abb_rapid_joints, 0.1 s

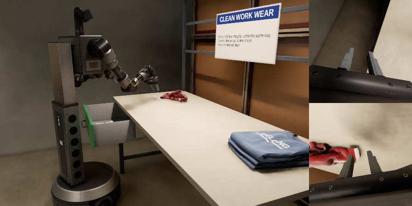R joints 33 -1 -14 83 -5 -93 -3, 664 -170 908, 39 -3 -92, -34 92 -18, 34. L joints 19 30 -46 130 44 -96 -8, 506 234 959, 64 0 -76, -22 -96 -19, 34. Torso joints 811. Base. Camera -856 -1766 1340, 66 71 -24, 73 -69 -1
T_ROB_R: MoveAbsJ [33.0,-1.0,-14.3,83.3,-5.3,-93.5,-3.2], vmax, fine, tool0;
T_ROB_R: g_MoveTo 33.7;
T_ROB_L: MoveAbsJ [19.3,30.5,-46.5,130.0,44.3,-95.6,-7.5], vmax, fine, tool0;
T_ROB_L: g_MoveTo 34.4;
Set_torso [810.9];
Set_base [0.0,0.0,0.0];

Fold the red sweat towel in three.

T_ROB_R: MoveAbsJ [38.0,-0.1,-14.5,72.9,-4.7,-90.0,-2.9], vmax, fine, tool0;
Set_base [0.1,0.0,0.0];
